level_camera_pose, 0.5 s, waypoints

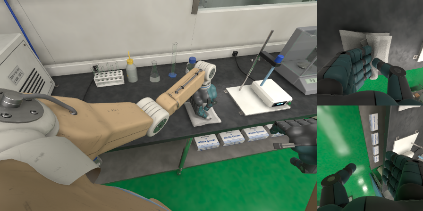R 497 512 254, 28 87 41, -3 -42 91, 88, tips 0 -58 181, 43 55 184, 14 55 184, -14 55 184, -43 55 184. L 247 633 537, 20 98 3, 96 -20 17, 0, tips 0 19 179, 43 -6 183, 14 -6 183, -14 -6 183, -43 -6 183. Camera 689, 0 75 66, 100 0 0
R624628314528587541497458591088t500500500i500500500m500500500r500500500l500500500 L562658384520598503596480517000t500500500i500500500m500500500r500500500l500500500

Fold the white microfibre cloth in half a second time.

R624628314527587541497458591089t500499500 Lt500481492i500507497m500507497r500507497l500507497
